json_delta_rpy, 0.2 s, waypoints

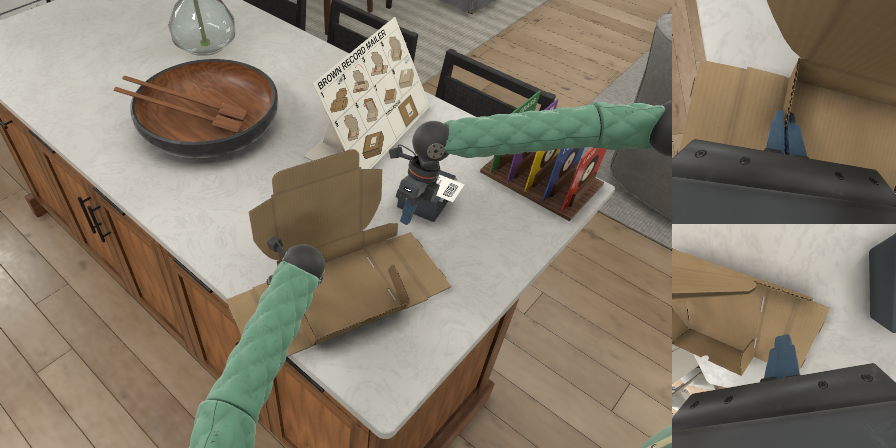R 838 -78 1035, -2 27 -96, 33 -91 -26, 0. L 874 228 952, 44 -7 -90, -16 -99 0, 2. Base. Camera 141 614 2049, 56 -39 -73, -58 -82 0

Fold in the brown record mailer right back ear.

{"right": {"position": {"x": 40.3, "y": -21.5, "z": -7.7}, "rotation": {"roll": 2.7, "pitch": 2.7, "yaw": -15.0}}, "left": {"position": {"x": -0.6, "y": -1.6, "z": -5.8}, "rotation": {"roll": 0.2, "pitch": 1.6, "yaw": -0.3}, "grip": 0.00}}
